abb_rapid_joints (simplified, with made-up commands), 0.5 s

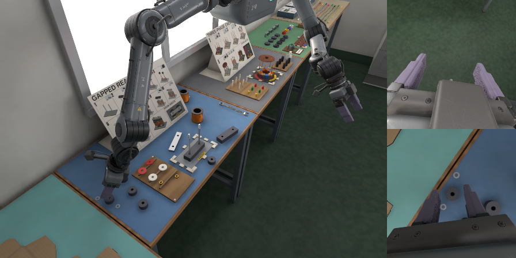R joints -1 86 -65 59 -38 -1 21, 67 -848 69, -28 -37 -88, -80 60 0, 46. L joints 34 16 -68 94 19 -75 51, 563 0 175, 71 1 -71, 0 -100 0, 94. Torso joints 545. Base. Camera 647 -1016 799, -52 54 -66, 73 68 -1
T_ROB_R: MoveAbsJ [-0.8,86.5,-64.6,58.8,-37.8,-1.1,20.8], v10, fine, tool0;
T_ROB_R: g_MoveTo 45.9;
T_ROB_L: MoveAbsJ [33.6,15.5,-68.5,93.6,19.2,-74.6,50.6], v10, fine, tool0;
T_ROB_L: g_MoveTo 94.0;
Set_torso [545.4];
Set_base [0.0,0.0,0.0];

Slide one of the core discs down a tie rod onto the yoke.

T_ROB_R: MoveAbsJ [2.0,78.3,-64.1,48.5,-38.7,-2.3,15.6], v100, fine, tool0;
